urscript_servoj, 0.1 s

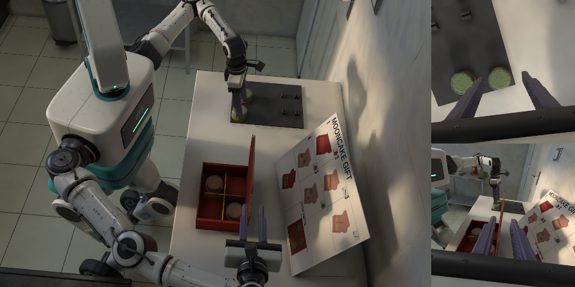R joints 89 31 -63 30 145 -111 -82, 554 -180 275, -25 93 -26, 97 26 0, 30. L joints 130 81 -121 129 93 -86 54, 372 341 79, 17 0 -98, 13 -99 2, 78. Torso joints 256. Base. Camera 613 -734 1256, -18 58 -79, 94 34 4
servoj([1.5565, 0.5400, -1.1053, 0.5296, 2.5334, -1.9297, -1.4348]) # right
rq_move(195) # right
servoj([2.2740, 1.4100, -2.1165, 2.2494, 1.6187, -1.5036, 0.9436]) # left
rq_move(99) # left
set_torso([0.256])
set_base([0.000, 0.000, 0.0000])

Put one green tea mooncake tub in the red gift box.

servoj([1.5574, 0.5399, -1.1056, 0.5291, 2.5330, -1.9301, -1.4346]) # right
servoj([2.2773, 1.5826, -2.0918, 2.2061, 1.5484, -1.5800, 0.7328]) # left
set_base([0.000, 0.000, 0.0001])
